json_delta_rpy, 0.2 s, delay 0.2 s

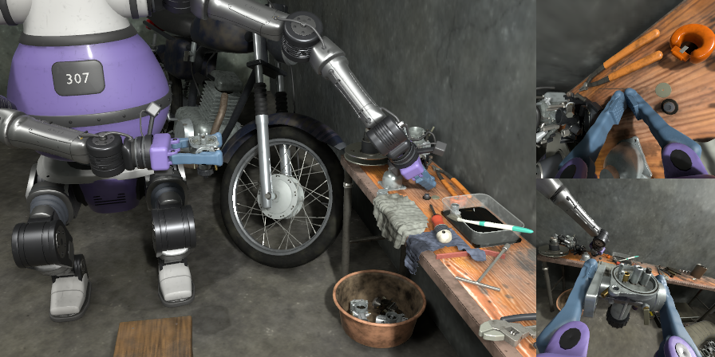R 506 283 209, 10 100 -1, 100 -10 1, 84. L 376 808 19, -23 65 -72, 91 -13 -40, 0. Camera 1535 204 615, -89 16 -42, 19 98 -3

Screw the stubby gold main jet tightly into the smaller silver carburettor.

{"right": {"grip": 0.74}, "left": {"position": {"x": 0.4, "y": -0.6, "z": 1.1}, "rotation": {"roll": 0.0, "pitch": -0.1, "yaw": -0.1}, "grip": 0.12}}
